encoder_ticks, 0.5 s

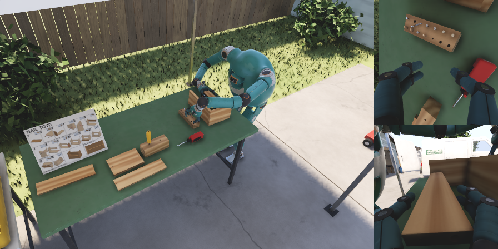R joints 17 52 -23 115 136 -50 -6, 329 -81 68, 3 100 -1, 100 -3 0, 82, tips 0 -50 146, 12 49 147, -12 49 146. L joints 98 42 -55 46 98 -84 -48, 677 134 135, 5 -44 -90, -31 85 -43, 54, tips 0 38 145, 12 -33 146, -12 -33 146. Torso joints 423. Base. Camera 1496 1254 1359, -42 -60 -68, -84 53 5
2239,2638,1784,3356,3597,1480,1981,82,0,-50,146,12,49,147,-12,49,146,3160,2522,1428,2569,3163,1096,1500,54,0,38,145,12,-33,146,-12,-33,146,423,0,0,2048

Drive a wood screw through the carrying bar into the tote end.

2239,2638,1784,3355,3597,1480,1981,82,0,-50,146,12,50,147,-12,49,147,3186,2534,1321,2575,3060,1121,1390,66,0,42,146,12,-41,146,-12,-41,146,423,0,0,2048
